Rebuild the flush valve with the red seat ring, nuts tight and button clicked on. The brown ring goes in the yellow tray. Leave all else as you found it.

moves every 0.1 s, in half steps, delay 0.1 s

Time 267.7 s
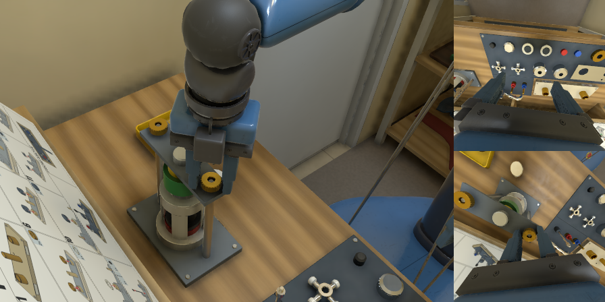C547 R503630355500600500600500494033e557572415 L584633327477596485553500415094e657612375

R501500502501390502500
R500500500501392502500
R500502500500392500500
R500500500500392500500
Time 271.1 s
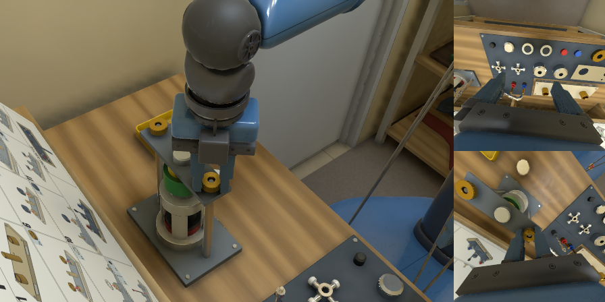C547 R503630355500600500599500487023e557572415 L583633327477596485553500415094e657612375

R501498502500610500500
R501498502500610500500
R501498502500608500500
R501498502500608500500
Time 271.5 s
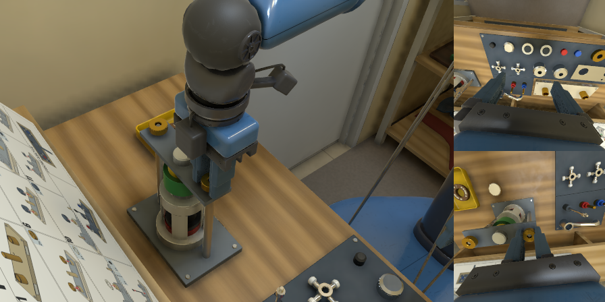C547 R503630355500600500557500418023e557572415 L583633327477596485553500415094e657612375

R501498502500608500500
R501498502500608500500
R501498502500610500500
R501498502500612500500
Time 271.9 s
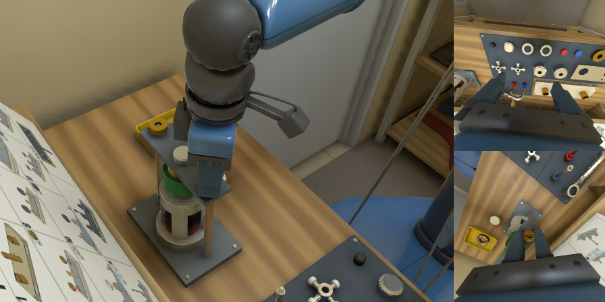C547 R503630355500600500478500402023e557572415 L583633327477596485553500415094e657612375

R501500502500476500500
hold
hold
hold
